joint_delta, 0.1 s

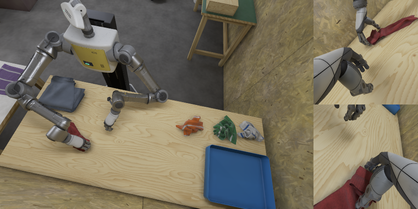R joints 74 31 -77 89 83 -58 -9, 649 18 36, -4 -22 -98, 17 96 -22, 97, tips 9 -7 134, 26 106 136, 6 108 136, -11 106 132. L joints 19 50 -36 143 30 -86 45, 485 198 75, 0 0 -100, -93 38 0, 43, tips 14 -21 134, 25 -80 135, 6 -81 135, -11 -81 131. Torso joints 691. Base. Camera 766 507 1150, -43 -1 -90, -17 98 8

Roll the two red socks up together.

R491506504507496513497502t500499499i499503499m501501500r500502499 Lt500500500i500500500m500500500r500500500 B500500500
